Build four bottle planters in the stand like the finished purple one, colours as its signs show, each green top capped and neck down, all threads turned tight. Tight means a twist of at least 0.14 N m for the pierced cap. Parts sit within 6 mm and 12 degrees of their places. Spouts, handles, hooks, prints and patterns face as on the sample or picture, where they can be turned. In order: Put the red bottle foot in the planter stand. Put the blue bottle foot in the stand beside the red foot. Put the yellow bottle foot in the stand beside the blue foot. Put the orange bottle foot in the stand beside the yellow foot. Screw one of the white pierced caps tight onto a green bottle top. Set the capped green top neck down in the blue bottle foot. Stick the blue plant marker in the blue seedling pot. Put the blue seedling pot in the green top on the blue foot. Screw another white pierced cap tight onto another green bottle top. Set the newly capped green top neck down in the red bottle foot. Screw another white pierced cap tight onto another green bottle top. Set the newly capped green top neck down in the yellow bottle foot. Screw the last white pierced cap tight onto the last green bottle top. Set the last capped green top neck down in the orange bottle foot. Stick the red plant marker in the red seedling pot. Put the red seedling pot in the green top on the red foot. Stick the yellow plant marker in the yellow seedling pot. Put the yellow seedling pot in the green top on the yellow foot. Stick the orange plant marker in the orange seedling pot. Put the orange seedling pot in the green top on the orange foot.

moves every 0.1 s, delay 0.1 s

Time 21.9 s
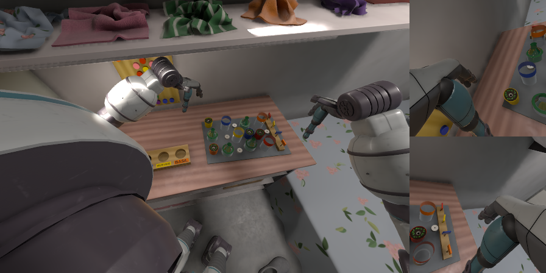C556 R619619350500600499555501583119t521486652i530630654m506630655e638610229 L486631400500600500445500417119t521513652i530370654m506370654e381615319 E534556

hold
B499499503
B497497510
B494494520
B492491531
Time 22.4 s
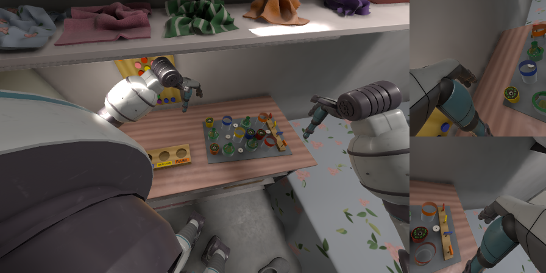C556 R619619350499600499555501583119t521486652i530630654m506630655e637610227 L486631400500600500445500417119t521513652i530370654m506370654e382615319 E534556

B489488541
B486485550
B484482558
B482479566
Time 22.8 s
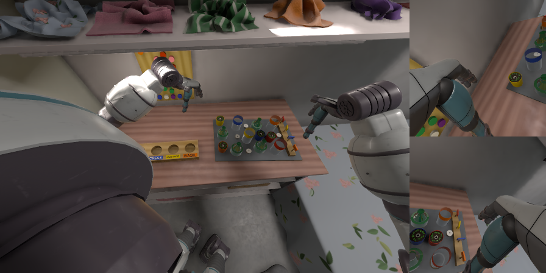C556 R619619350499600499555501583119t521486652i530630654m506630655e637610227 L486631400500600500445500417119t521513652i530370654m506370654e383615322 E534556

B481477572
B479476577
B479475581
B478474584
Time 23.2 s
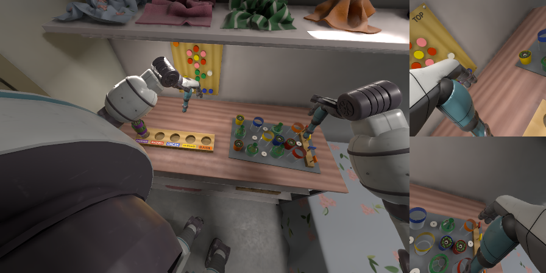C556 R619619350500600499555501583119t521486652i530630654m506630655e637610226 L486631400501600500445500417119t521513652i530370654m506370654e384615324 E534556

B478473585
B477473585
B478474584
B479475581
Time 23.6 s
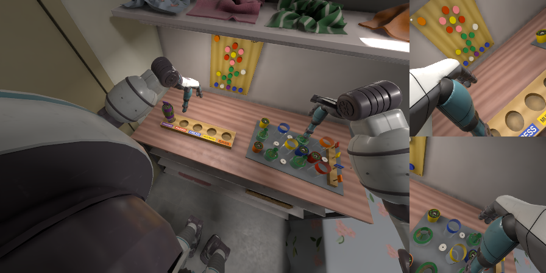C556 R619619350500600499555501583119t521486652i530630654m506630655e637610226 L487631400501600500445501417119t521513652i530370654m506370654e384615324 E534556

B480476577
B481478572
B482480565
B484482558
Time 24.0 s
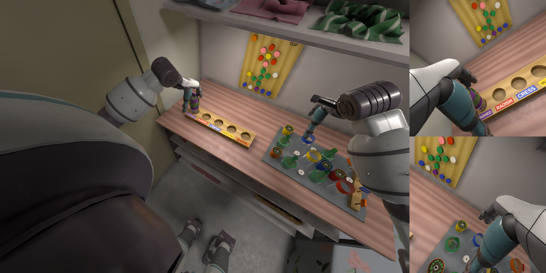C556 R619619350500600499555501583119t521486652i530630654m506630655e637610227 L486631400501600500445501417119t521513652i530370654m506370654e383615323 E534556

B486485549
B489488540
B492491530
B495494520
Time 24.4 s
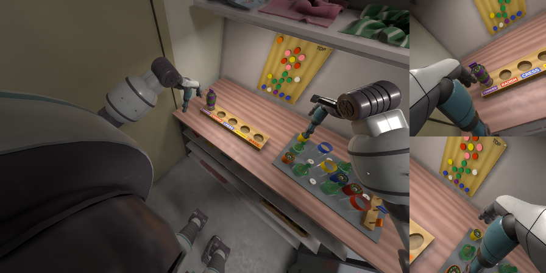C556 R619619350500600499555501583119t521486652i530630654m506630655e638610228 L487631400501600500445501417119t521513652i530370654m506370654e382615321 E534556

B498497510
hold
hold
hold
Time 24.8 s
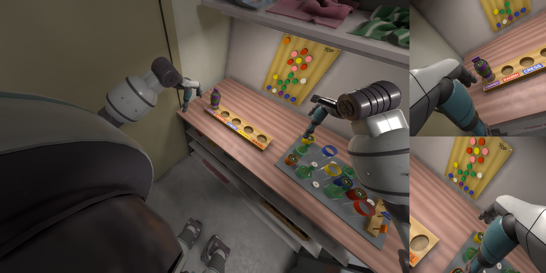C556 R619619350500600499555501583119t521486652i530630654m506630655e638610229 L487631400500600500445501417119t521513652i530370654m506370654e381615319 E534556

hold
hold
E495500
E474498
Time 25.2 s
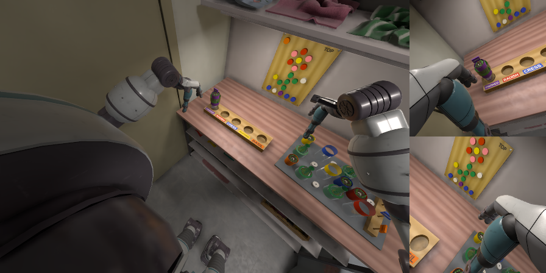C556 R619619350500600499555501583119t521486652i530630654m506630655e638610229 L486631400500600500445500417119t521513652i530370654m506370654e381615319 E534556

E442495
E407492
E383489
E375489
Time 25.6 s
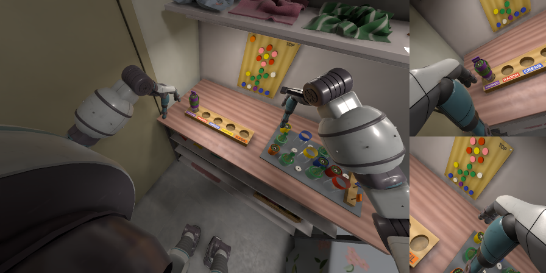C555 R589619374500600499534501594119t521486652i530630654m506630655e636610260 L448632391500600500466500406119t521513652i530370654m506370654e366615287 E520555

E387490
E416493
hold
hold
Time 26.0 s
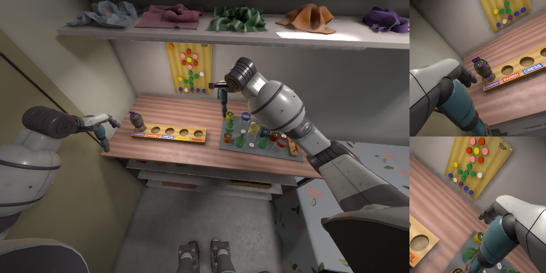C553 R521620397500600499490501599119t521486652i530630654m506630655e613611315 L388632352500600500510500401119t521513652i530370654m506370654e358616222 E494553

hold
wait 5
Li501500500
Li502500500m502500500
Li503500500m503500500
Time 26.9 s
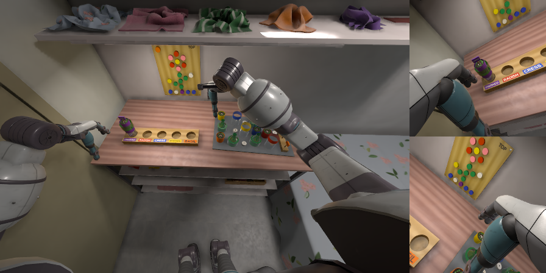C552 R514620398500600499485501599119t521486652i530630654m506630655e610611320 L383632346500600500515500401119t521514652i530371654m506370654e359616215 E492553

Li503499500
hold
Li501500500
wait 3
Ri501500500
Ri502500500m502500500
Ri503500500m503500500
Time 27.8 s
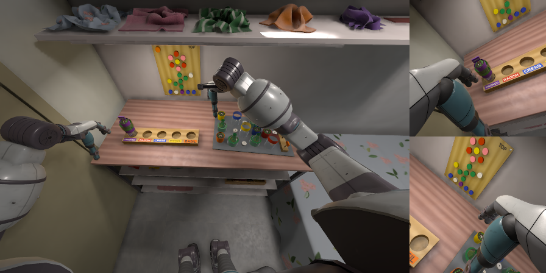C552 R514620398500600499485501599119t521486652i530629654m506630655e610611320 L383632346500600500515500401119t521514652i534370654m509370654e359616215 E492553

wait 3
Ri501500500
hold
R505502499500502500500t500503501i500494501m500497500
R514505497500505500500t500506501i500491501m500493500
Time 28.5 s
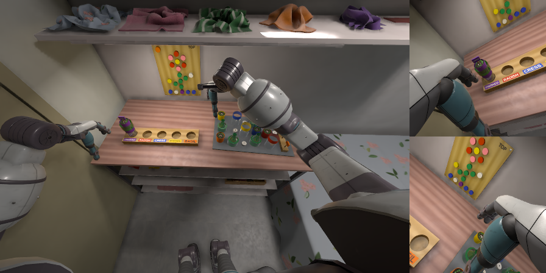C552 R514620398500600499485501599119t521486652i534629654m509630655e610611320 L383632346500600500515500401119t521514652i534370654m509370654e359616215 E492553

R526509494500510500500t500509501i500489500m500490500
R538513491500515500500t500510501i500490500m500489500
R548518489500519500500t500510500i500490500m500489500
R556521487500522500500t500511500i500489500m500489500
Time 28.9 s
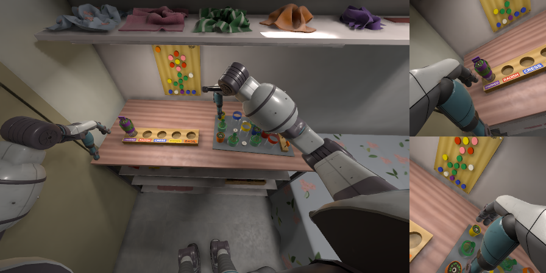C552 R524623396500600499498501600103t522495653i533617654m509620654e616612315 L383632346500600500515500401119t521514652i534370654m509370654e359616215 E492553

R561522486500524499500t500511500i500489500m500489500e533502468
R562522486500525499500t500510500i500495500m500490500e532499468
R563522486499525499500t500504500i500496500m500495500
R563522486499525499500t500503500m501496500
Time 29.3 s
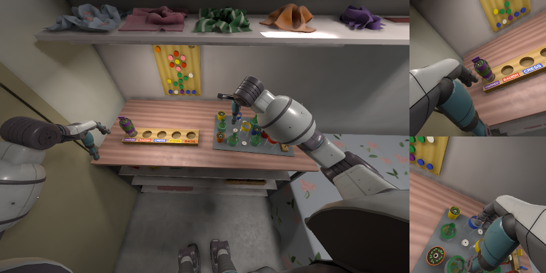C552 R547631390500600500530500595077t522508653i533605655m509607654e628614301 L383632346500600500515500401119t521514652i534370654m509370654e359616215 E492553

R563523486500525499500t500499500i500499500m501500500
R562524486500525499500t500504500i500498500m500497500e524496468
R563523486500525499500t499500500i501500500m500499500e523494470
R563522487500525499500t500499500e520494471
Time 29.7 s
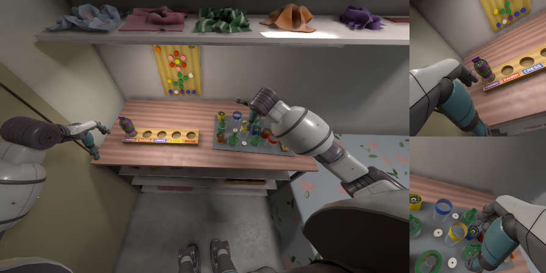C552 R573641384499600500561501579073t522511653i533603655m509604655e639613287 L383632346500600501515500401119t521514652i534370654m509370654e359616215 E492553

R560523487499523499500t500501500e517496473
R553519488499521499500e514496477
R544517490499517499500i499500500
R533512493500513499500
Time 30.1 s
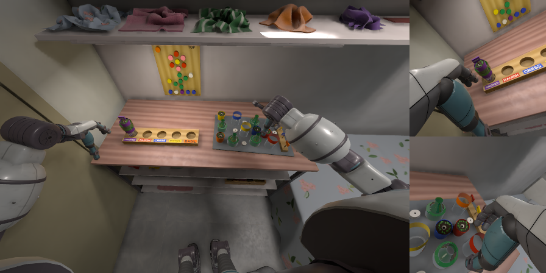C552 R597649379499600499583501555071t521512653i534603655m509603655e647611276 L382632346500600500515500401119t521514652i534370654m509370654e359616215 E492553

R521508495500509499500
R509504498
R502501500
hold
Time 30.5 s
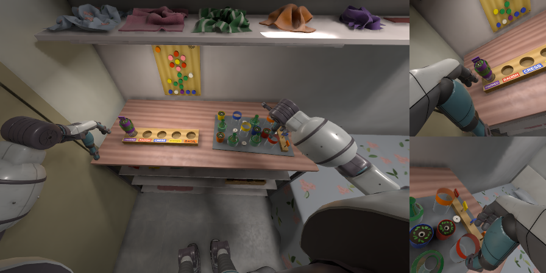C552 R607653377500600500590500543070t522513653i533603655m509603655e648611272 L382632346500600500515500401119t521514652i534370654m509370654e359616215 E492553

R500500500500500500500
R500504499
R500512499
R500520500
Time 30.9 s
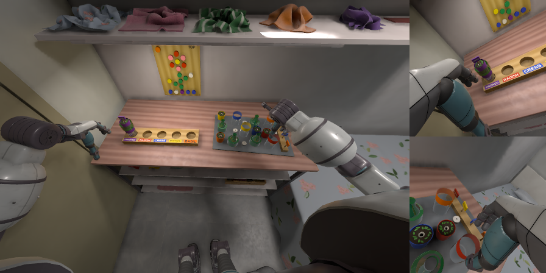C552 R607653377500600500590500543070t522513653i533603655m509603655e648611272 L383632346500600500515500401119t521514652i534370654m509370654e359616215 E492553

R499525500
R499525500
R499520499
R500512500e500501499
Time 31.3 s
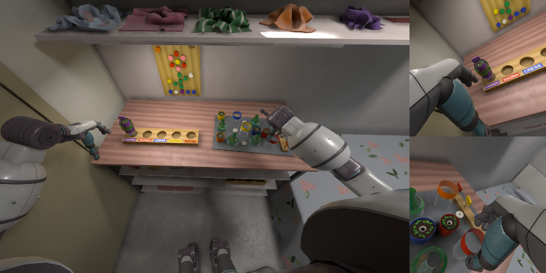C552 R607662377500600499590500543070t522513653i533603655m509603655e647614270 L383632346500600500515500401119t521514652i534370654m509370654e359616215 E492553

R500506500
hold
hold
hold
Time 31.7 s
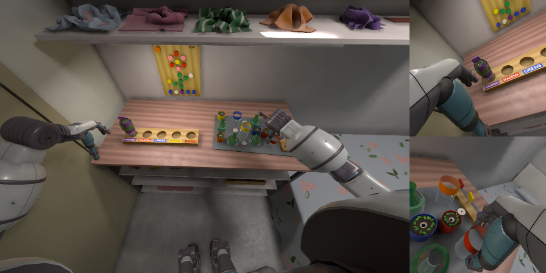C552 R607666377500600500590500543070t522513653i533603655m509603655e647614270 L383632346500600500515500401119t521514652i534370654m509370654e359616215 E492553

Rt500503500i500497500m500497500
Rt500504500i500495500m500495500
Rt500504500m500495500
Rt500504500i500495500m500495500
Rt500504500i500495500m500495500
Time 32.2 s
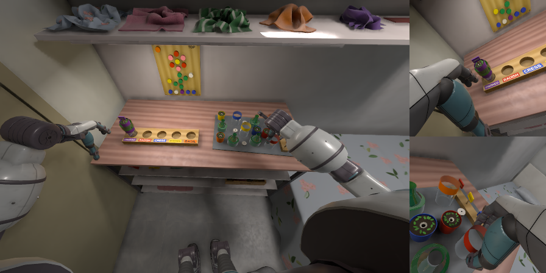C552 R607666377500600500590500543062t522516654i533598655m509598655e647614270 L383632346500600500515500401119t521514652i534370654m509370654e359616215 E492553

Rt500504500i500495500m500495500
Rt500504500i500495500m500495500
Rt500504500i500499500m500495500
Rt500499500i500501500m500495500
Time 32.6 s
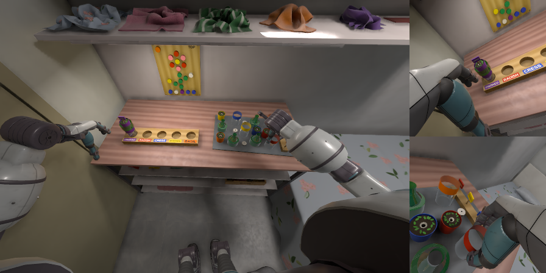C552 R607666377500600500590500543053t522519654i533594655m509592655e647614270 L383632346500600500515500401119t521514652i534370654m509370654e359616215 E492553

Rt500502500i500499500m500499500
Rt500506499i500497500m500498499
Rt500511498i500495499m500497498
R500496500i500495499
R500488500t500510499i500494499m500495499
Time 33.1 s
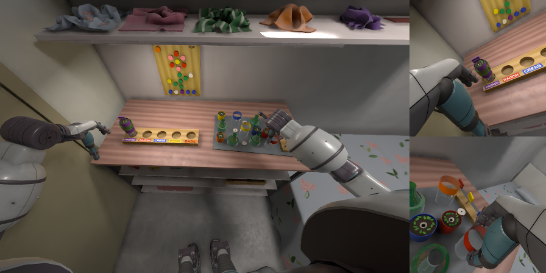C552 R607666377500600500590500543052t522520653i534593655m509591654e647614270 L383632346500600500515500401119t521514652i534370654m509370654e359616215 E492553

R500477500
R500466500
R494456502500497500500
R482448504501492500500e505486515
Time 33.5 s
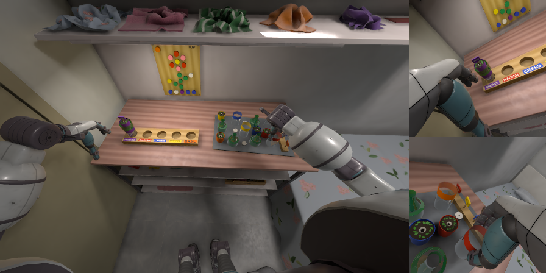C552 R607657376500600500590500543050t521521653i534592654m509591654e648612271 L383632346500600500515500401119t521514652i534370654m509370654e359616215 E492553

R466453508503485500500e502488518
R449469511506478500500e497496516
R437487513507473500500e491504514
R432493514508470500500e488507513
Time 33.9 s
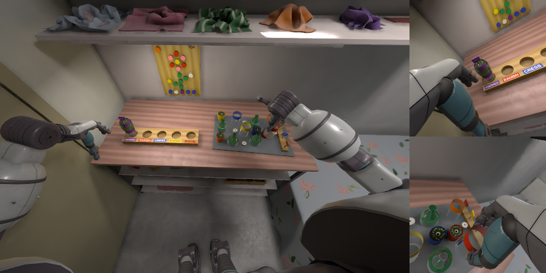C552 R594639380500600504580497560050t521521653i534592654m509591654e648608277 L382632346500600500515500401119t521514652i534370654m509370654e359616215 E492553

R432494515508470499500e487507514
R432496514508470499500e486509515
R432496514509470498500e485509516
R431496514509470498500e483509517
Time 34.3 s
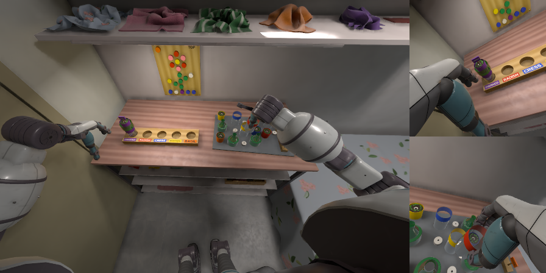C552 R567637386499599514549488586050t521521653i534592654m509591654e642611284 L382632346500600500515500401119t521514652i534370654m509370654e359616216 E492553

R431495515510470497500e482507519
R431495515510470496500e480507520
R432496514510471495500t502510499e478506522
R432495514510471494500e477504525
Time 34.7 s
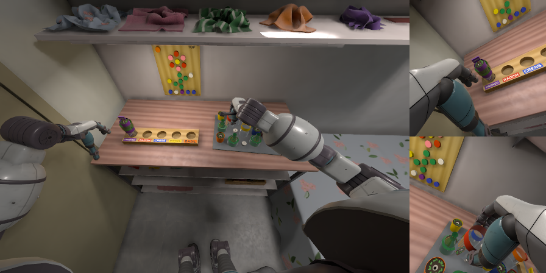C552 R539635392496597525509475596050t521521653i534592654m509591654e635614293 L383632346500600500515500401119t521514652i534370654m509370654e359616215 E492553

R431496514510471493500e476501527
R431497514510471493500e474499530
R431496513508473493500e470498532
R431498510505477493500e463498535
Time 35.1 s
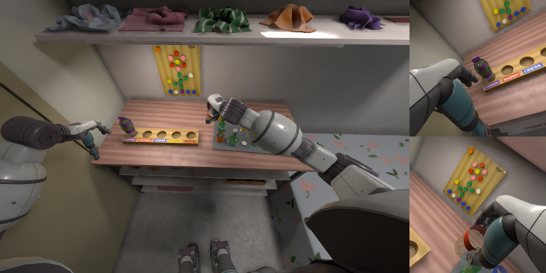C552 R511632398494593536468464588050t522521653i534592654m509591654e624615304 L382632346500600500515500401119t521514652i534370654m509370654e359616215 E492553

R430497507501483494500e455498537
R429498503496488496500e446499537
R428499499492492497500e440499536
R428498497491494497500e436497533
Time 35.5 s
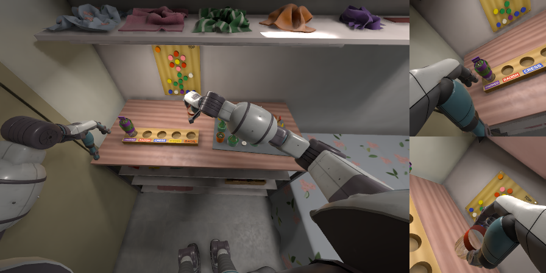C552 R483632401493593536444467576050t522521653i534592654m509591654e606614319 L382632346500600500515500401119t521514652i534370654m509370654e359616215 E492553

R429498497491495497500e433495530
R430499497491496497500e432493526
R430499497490496497500e432490523
R430498497490495497500e431487519
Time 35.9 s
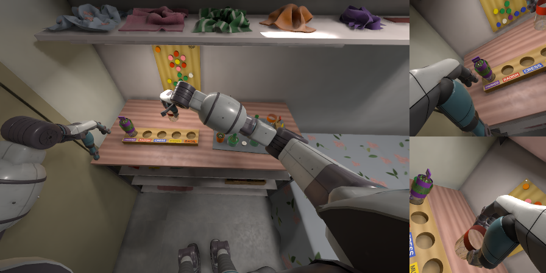C552 R454631399496597523437480575050t522521653i534592654m509591654e579612332 L383632346500600500515500401119t521514652i534370654m509370654e359616215 E492553

R430498497490495498500e431484515
R430500496491495498500e431483510
R435507497492496498500e435485504
R444524498493497499500e444493497
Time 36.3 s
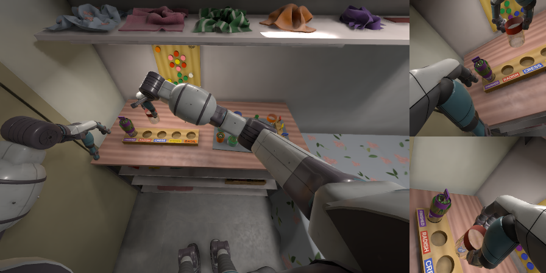C552 R426631397499600508431494572050t522521653i534592654m509591654e550606338 L383632346500600500515500401119t521514652i534370654m509370654e359616215 E492553

R460541499494498499500
R480550499
R495546500
R503538501
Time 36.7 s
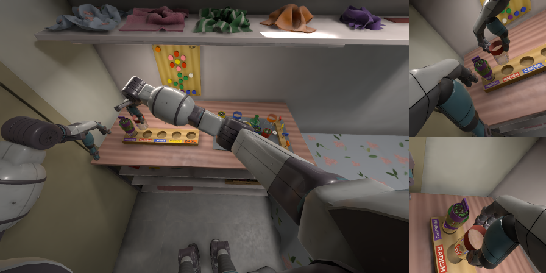C552 R408645396502600499429502570050t523521653i534592654m509591654e531605336 L383632346500600500515500401119t521514652i534370654m509370654e359616215 E492553

R503525501
Rt500510499
hold
hold
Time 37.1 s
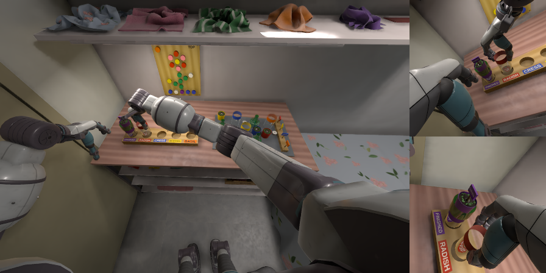C552 R408656396501600499429501570050t523521653i534592654m509591654e531610333 L382632346500600500515500401119t521514652i534370654m509370654e359616215 E492553

hold
hold
R500505499
R500510498t500507499i499496500
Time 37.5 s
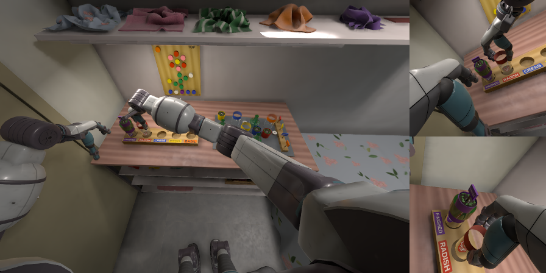C552 R408656396501600500429501570050t522521653i534592654m509591654e531610333 L383632346500600500515500401119t521514652i534370654m509370654e359616215 E492553

R500514498t500506499m500497499
R501515499500500501500t499505500i499497500
R501515499t499504500m500498500
R501514500i499498500
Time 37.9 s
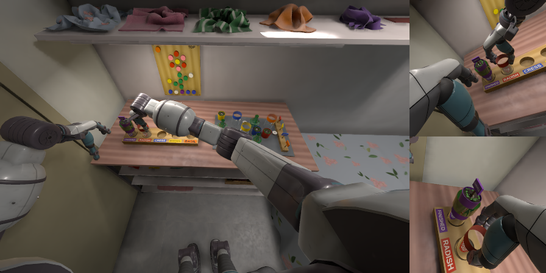C552 R408662395500600499429500570050t522520653i534592655m509590654e532612331 L383632346500600500515500401119t521514652i534370654m509370654e359616215 E492553

R500511500
R499508500t501504499m500498499
R499505500
R500501500
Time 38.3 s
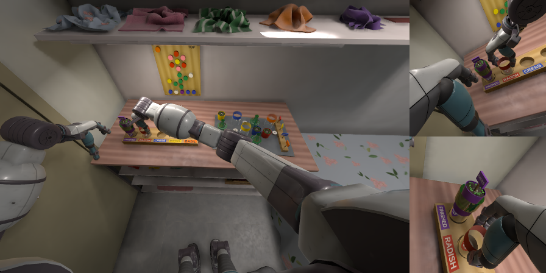C552 R408666395500600500429500570051t522520653i533592655m509591655e531614330 L383632346500600500515500401119t521514652i534370654m509370654e359616215 E492553

Rt500504500m500499500
hold
Rt500503500i500499500
R500500500t500501500m500499500e501496503
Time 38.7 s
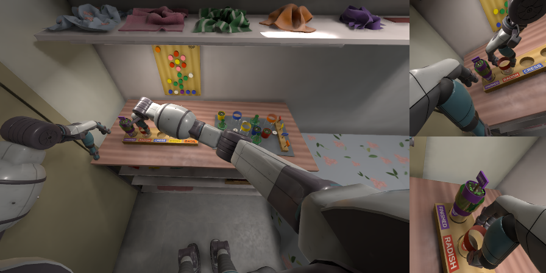C552 R408666395500600500429500570051t522520653i533592655m509591655e531614330 L382632346500600500515500401119t521514652i534370654m509370654e359616215 E492553

R500499500t500500499i500501500m500500499e501496503
Rt500499500m500501500
R500499500i500501500
R500492500t500499500i500501500m500501500
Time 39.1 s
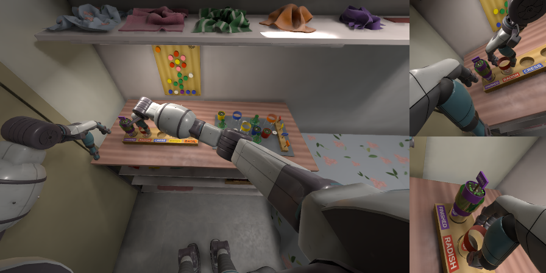C552 R408666395500600499429500570054t522519653i534593655m509592654e532613331 L383632346500600500515500401119t521514652i534370654m509370654e359616215 E492553

R502485502t500497500i500503500m500503500
R511481508500498500500t500493500i500508500m500509500
R523481517500497500500i500509500m500510500
R539486528500496500500t500496500
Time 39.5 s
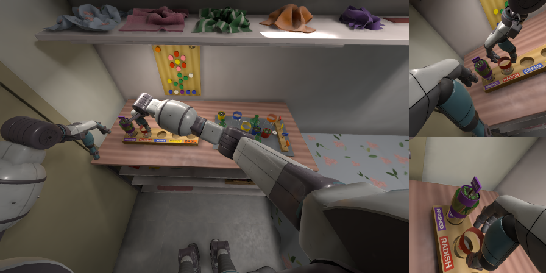C552 R411660398500600500428500569064t521514653i534599655m509598655e534611332 L383632346500600500515500401119t521514652i534370654m509370654e359616215 E492553

R549493535499495500500t500499500
R555498539499495500500t500501500
R554498539500494500500e536489511
R554498539500494500500
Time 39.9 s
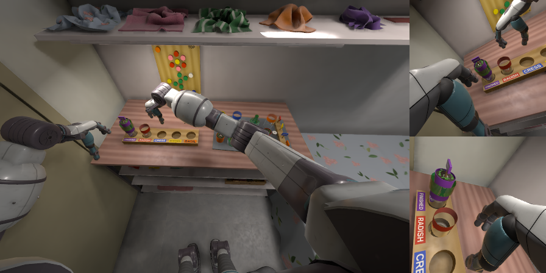C552 R431657411500600500423500564070t521512653i534603655m509603654e546609336 L382632346500600500515500401119t521514652i534370654m509370654e359616215 E492553

R554498539500495500500
R554499538499495500500
R554499538500494500500
R554498539500494500500
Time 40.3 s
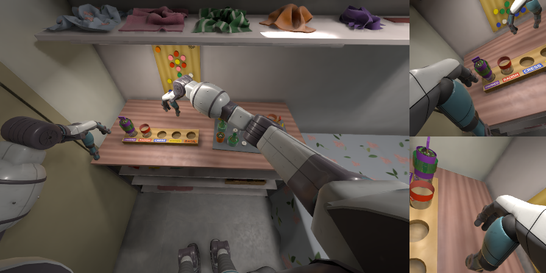C552 R453656427500600500418500557070t521513653i534603655m509603654e559604340 L383632346500600500515500401119t521514652i534370654m509370654e359616215 E492553

R554499538500495499500
R555499538500495499500
R555498535500494500500
R559498524500494500500e522488504
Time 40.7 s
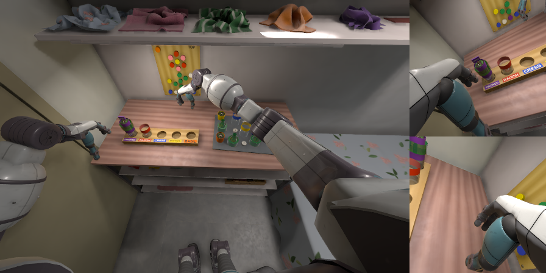C552 R475655443500600500414500550070t521513653i534603655m509603654e566599343 L383632346500600500515500401119t521514652i534370654m509370654e359616215 E492553

R563498510500494500500e534494499
R565498496500493499500e546502492
R564498486500493500500e551506486
R563500479499493500500
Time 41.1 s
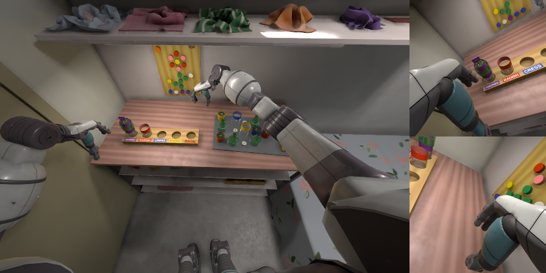C552 R501654446500600500409500542070t521513653i534603655m509603654e578596342 L383632346500600500515500401119t521514652i534370654m509370654e359616215 E492553

R562497479499493500500
R562498479499493500500
R562499479499493500500
R563498479499493500500
